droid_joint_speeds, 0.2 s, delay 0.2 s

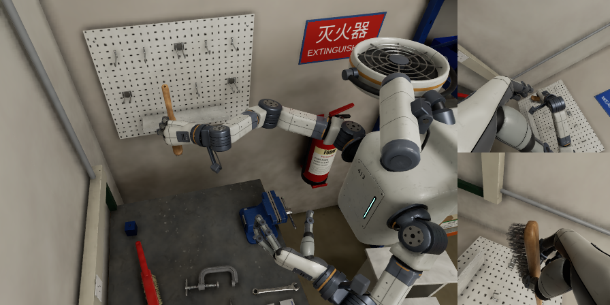R joints 97 34 -79 77 18 -94 -2, 608 -330 498, 8 -93 -36, 100 9 1, 19, tips 15 30 124, 22 63 125, 5 67 125, -12 58 121, -27 61 109. L joints 31 24 16 124 91 -71 79, 397 102 559, -11 -98 17, -99 12 3, 96, tips 15 12 123, 21 -106 124, 4 -106 125, -13 -107 122, -28 -104 102. Torso joints 676. Camera 609 445 1168, -16 -68 -72, -97 23 0

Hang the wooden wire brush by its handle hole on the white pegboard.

[0.22, 0.38, -0.08, -0.08, 0.26, 0.68, -0.56, 0.95, 0.000, 0.000, 0.000, 0.000, 0.000, 0.000, 0.000, 0.000, 0.000, -0.006, 0.005, 0.001, 0.000, 0.000, 0.000, -0.02, -0.01, 0.01, 0.00, 0.01, 0.00, -0.02, 0.00, 0.000, 0.000, 0.000, 0.000, 0.000, 0.000, 0.000, 0.000, 0.000, 0.000, 0.000, 0.000, 0.000, 0.000, 0.000, 0.005]
